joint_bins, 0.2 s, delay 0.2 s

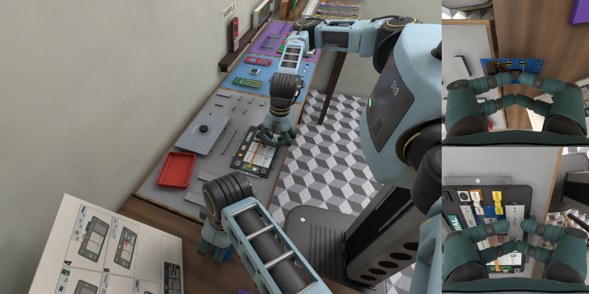R joints 78 39 -94 126 -105 82 95, 339 -67 5, 1 7 -100, -99 12 0, 13, tips 19 -15 109, 19 14 109, -19 6 108, -19 -6 108. L joints 76 79 -85 123 -103 78 129, 416 303 31, 14 -1 -99, 12 99 1, 8, tips 19 12 109, 19 -12 109, -19 -6 107, -19 6 107. Torso joints 617. Base. Camera 318 499 586, 24 -64 -73, -95 -30 -5

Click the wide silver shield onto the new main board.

129 127 125 127 127 125 128 0 128 128 128 128 128 128 128 128 128 128 128 128 128 127 128 127 128 128 128 0 128 128 128 128 128 128 128 128 128 128 128 128 128 128 128 128
